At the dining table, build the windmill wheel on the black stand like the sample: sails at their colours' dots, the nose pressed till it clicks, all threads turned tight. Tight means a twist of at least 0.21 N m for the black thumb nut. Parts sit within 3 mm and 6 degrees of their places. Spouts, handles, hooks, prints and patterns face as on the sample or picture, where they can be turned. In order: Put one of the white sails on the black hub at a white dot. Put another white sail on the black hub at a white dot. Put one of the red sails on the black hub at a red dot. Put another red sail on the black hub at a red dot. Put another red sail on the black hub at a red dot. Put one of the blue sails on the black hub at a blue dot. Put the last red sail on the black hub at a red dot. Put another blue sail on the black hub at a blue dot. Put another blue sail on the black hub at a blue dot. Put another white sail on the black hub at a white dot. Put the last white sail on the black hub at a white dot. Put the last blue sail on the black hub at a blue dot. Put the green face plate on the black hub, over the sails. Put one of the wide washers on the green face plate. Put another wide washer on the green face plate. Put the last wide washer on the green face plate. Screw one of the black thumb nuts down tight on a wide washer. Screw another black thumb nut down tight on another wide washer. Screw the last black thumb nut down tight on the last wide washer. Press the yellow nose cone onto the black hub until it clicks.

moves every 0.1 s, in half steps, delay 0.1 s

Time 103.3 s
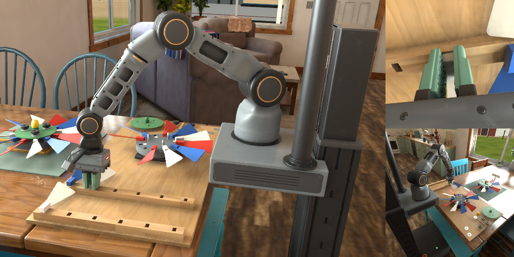C521 R434647492499600497402500518013e489534507

hold
R500494500
R500488500
R500478500
R501468502
R501446502
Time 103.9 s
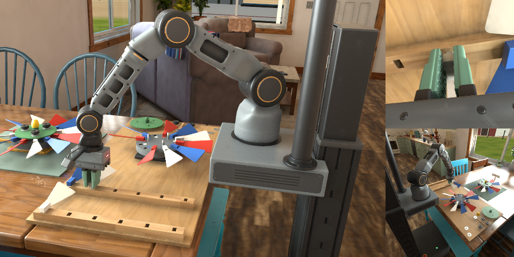C521 R434645492499600497402500518013e490532507

R501428504
R508430516502498499500
R517444537502494499500
R528468571500488500500
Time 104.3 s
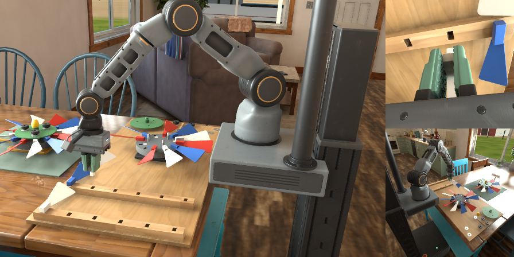C521 R435632494499600497402500518013e496524509

R540488600502484499500
R546500618502482499500
R549502621502480499500
R549500621502480499500
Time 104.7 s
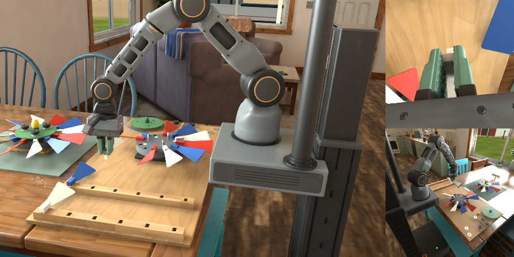C521 R443628513499600497400500507013e501516519

R550500623504480501500
R548500623504480501500
R550500624502480499500
R550502624502482499500
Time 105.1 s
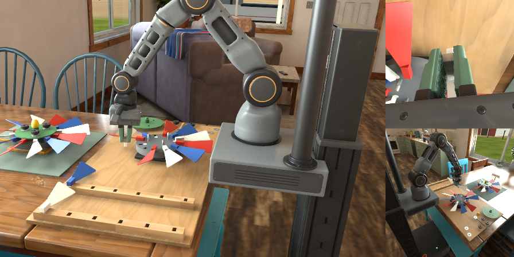C521 R453628539499600498400499492013e507512531

R548500623504482499500
R550500623504480499500
R549502621502480499500
R544508612502482499500
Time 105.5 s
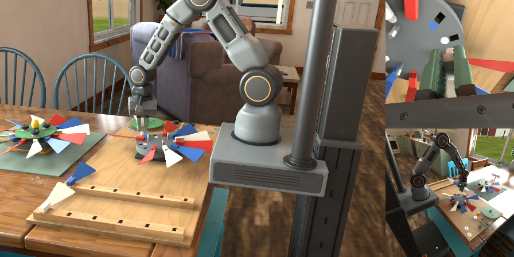C521 R464628565500600499402499478013e512511543

R538516595502484499500
R523530562503490501500
R510540528
R501536510502498499500
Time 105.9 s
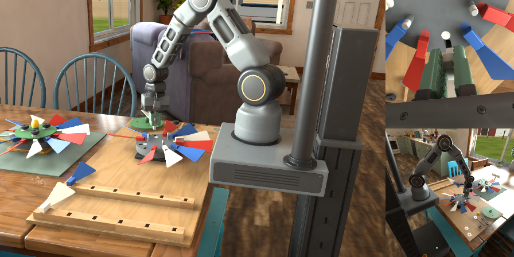C521 R472631584499600499405499468013e514514553

R499522503
hold
R500502500
hold
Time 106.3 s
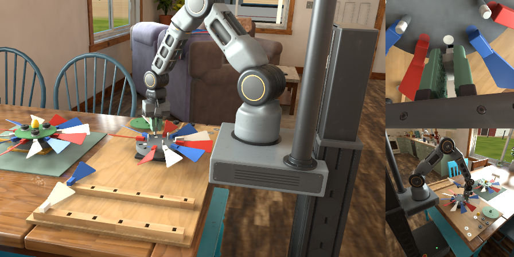C521 R472636585500600500406500467013e512517556

hold
hold
R499504498
R499508498500502500500
R499510498
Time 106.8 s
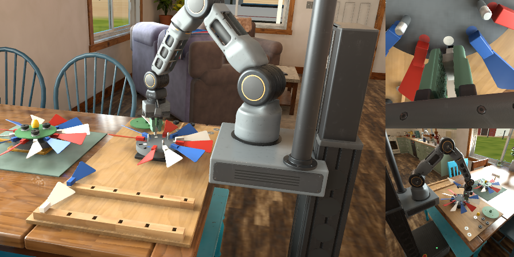C521 R472637585500600500406500467013e512517556

R500510500
R500510500
R500512500
R500514500
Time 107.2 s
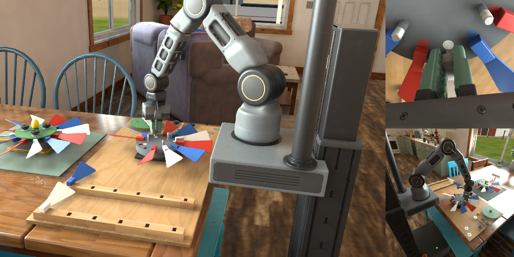C521 R472639585500600500405500468013e511518556

R500516500
R500516500
R500516500
hold
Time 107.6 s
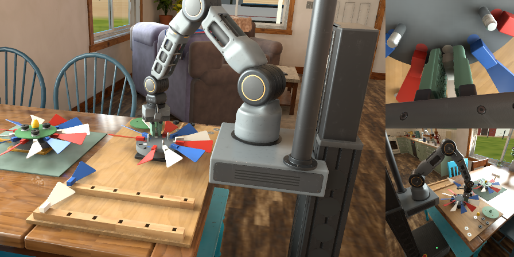C521 R472641585500600500405500468013e509519557

R500508500
hold
hold
R500504500
R500502500500500500510
R500500500500500500507
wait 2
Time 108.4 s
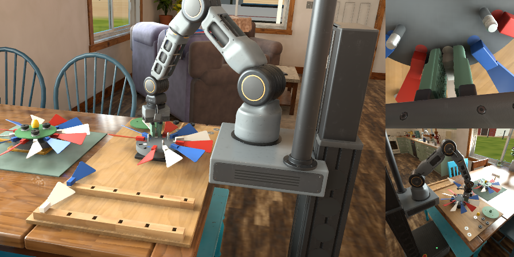C521 R472641585500600500405500468017e509520557

R500498500
R500486500
R500472500
R498460494
